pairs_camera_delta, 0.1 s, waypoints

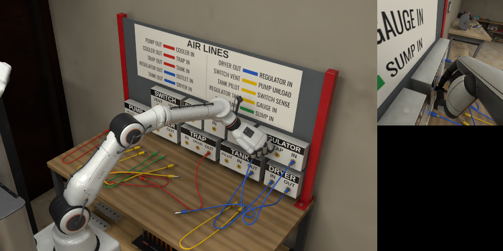R 312 113 1782, 29 57 77, 76 35 -54, 1, tips 22 50 154, 26 80 158, 9 64 89, -14 61 79, -31 59 72. Base. Camera 1251, 0 -85 -53

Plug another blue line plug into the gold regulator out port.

position x=+0 y=+1 z=+1 rotation rx=+0.0 ry=-0.1 rz=+0.1 grip=+12 thumb thumb_x=+2 thumb_y=-7 thumb_z=+0 index index_x=-1 index_y=+11 index_z=-1 middle middle_x=+0 middle_y=-1 middle_z=+7 ring ring_x=+0 ring_y=-2 ring_z=+5 little little_x=+1 little_y=-2 little_z=+5 | base forward=+0 left=+0 turn_left=+0.0
